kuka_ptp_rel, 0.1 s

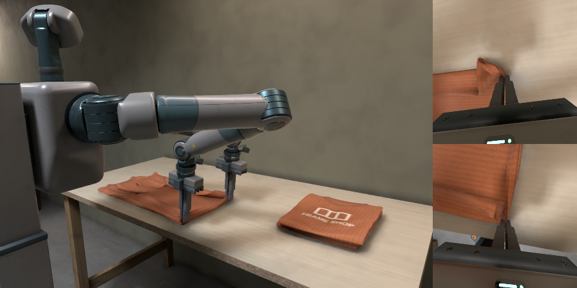R joints 94 42 -124 139 -115 62 102, 382 -175 28, 0 10 -99, 0 -99 -10, 4. L joints 82 -19 -104 43 90 -82 -118, 649 -177 27, 0 10 -99, -1 -99 -10, 5. Torso joints 708. Base. Camera -355 -938 503, 76 62 -19, 63 -78 -3

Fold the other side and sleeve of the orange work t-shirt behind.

R: PTP_REL {A1 0.57, A2 -1.56, A3 -0.82, A4 -0.91, A5 1.02, A6 0.86, A7 0.29}
R: GRIP(1.3)
L: PTP_REL {A1 -0.32, A2 0.90, A3 0.57, A4 0.86, A5 -0.03, A6 1.76, A7 -0.05}
L: GRIP(6.7)
